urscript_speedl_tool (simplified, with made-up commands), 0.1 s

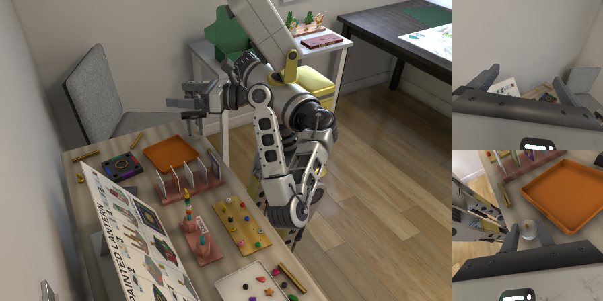R -147 968 1292, 11 58 -81, -99 0 -13, 36. L -126 489 817, -98 7 21, 22 19 96, 110. Base. Camera 1003, -1 64 77, 100 1 0

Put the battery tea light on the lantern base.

right: speedl(in_tool([0.114, 0.170, 0.035, -0.12, 0.00, 0.07]), a=5)
right: rq_move(177)
left: speedl(in_tool([0.000, 0.000, 0.000, 0.00, 0.00, 0.00]), a=5)
left: rq_move(0)
set_base([0.000, 0.000, 0.00])
